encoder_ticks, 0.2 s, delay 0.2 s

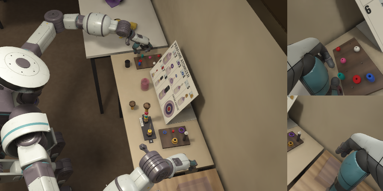R joints 126 91 -60 105 89 -83 14, 620 -597 296, 0 0 -100, 100 0 0, 119, tips 21 -14 152, 30 130 154, 6 130 155. L joints 121 57 -84 94 66 -58 35, 885 316 48, 3 0 -100, -99 14 -3, 16, tips 24 -33 133, 26 -83 135, 9 -54 93. Torso joints 276. Camera 306 -910 1409, 26 53 -81, 91 -41 3
3481,3081,1369,3238,3057,1103,2208,119,21,-14,152,30,130,154,6,130,155,3421,2692,1092,3116,2799,1388,2441,16,24,-33,133,26,-83,135,9,-54,93,276

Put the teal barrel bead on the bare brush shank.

3481,3081,1369,3238,3057,1103,2208,119,21,-14,152,30,130,154,6,130,155,3415,2690,1091,3115,2792,1391,2445,17,24,-32,133,26,-83,135,9,-54,93,276
